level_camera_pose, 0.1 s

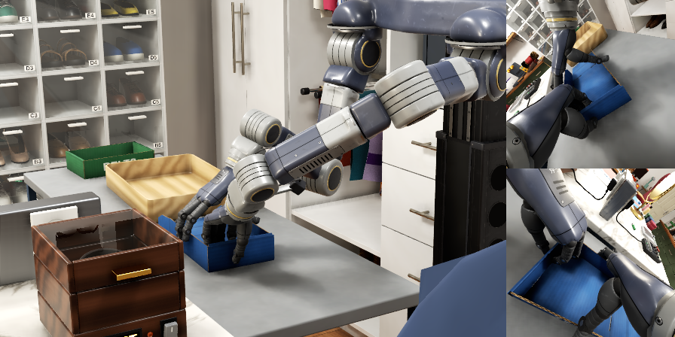R -80 571 1654, 3 100 1, -89 3 -45, 96, tips 13 -37 105, 22 127 108, 4 129 109, -12 126 109, -29 120 89. L -50 582 1555, -5 99 11, 44 12 -89, 7, tips 15 -39 122, 21 -61 125, 4 -62 124, -12 -62 121, -27 -62 109. Base. Camera 1466, -1 25 97, 100 2 0
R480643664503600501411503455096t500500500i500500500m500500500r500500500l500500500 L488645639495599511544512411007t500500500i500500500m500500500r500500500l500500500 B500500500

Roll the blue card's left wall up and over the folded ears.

R480644664502600501411502455096t499500501i500499500r500499500 L487645639495599511544512411000t503483494i499512496m500506498r500503499l500502500
